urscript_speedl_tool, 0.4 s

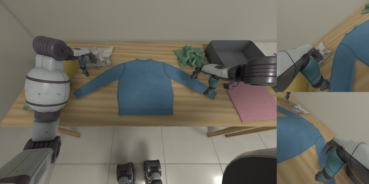R 340 475 326, 0 100 0, -32 0 95, 90, tips 22 3 153, 30 112 155, 6 113 154. L -303 489 466, -1 100 0, -15 0 -99, 90, tips 22 -3 153, 30 -113 155, 6 -113 154. Base. Head -6 60. Camera 1381, 0 86 50, 100 0 0

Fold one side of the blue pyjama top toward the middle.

speedl(in_tool([-0.061, -0.011, 0.023, -0.01, -0.02, -0.50]), a=5) # right
rq_move(105) # right
set_thumb([0.000, 0.005, 0.000]) # right
set_index([0.000, -0.005, 0.000]) # right
set_middle([0.000, -0.010, 0.000]) # right
speedl(in_tool([-0.027, 0.059, 0.021, -0.01, -0.01, 0.60]), a=5) # left
rq_move(106) # left
set_thumb([0.000, -0.005, 0.000]) # left
set_index([0.000, 0.006, 0.000]) # left
set_middle([0.000, 0.010, 0.000]) # left
set_base([0.000, 0.000, 0.000])
set_head([0.00, 0.00])
